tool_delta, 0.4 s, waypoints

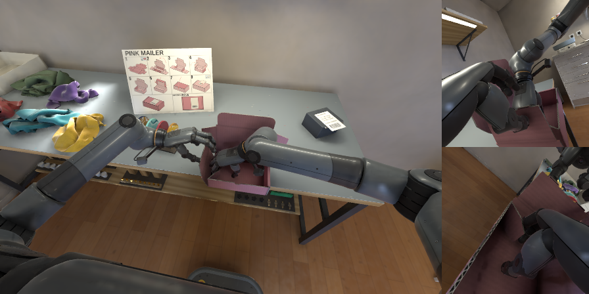R 16 589 361, -4 100 1, -99 -4 16, 49, tips 17 14 124, 26 79 125, 6 80 124, -16 81 121. L -53 470 366, 69 71 -12, -72 66 -22, 51, tips 17 -12 123, 27 -80 125, 6 -80 125, -13 -40 67. Base. Head 10 50. Camera 609, 0 77 64, 100 0 0

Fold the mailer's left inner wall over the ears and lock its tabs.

R500498509499500500501t498499500i500500499m500500500r500499500 L505481517500500500498t500497500i500500500m500500501r500500500 B500500500
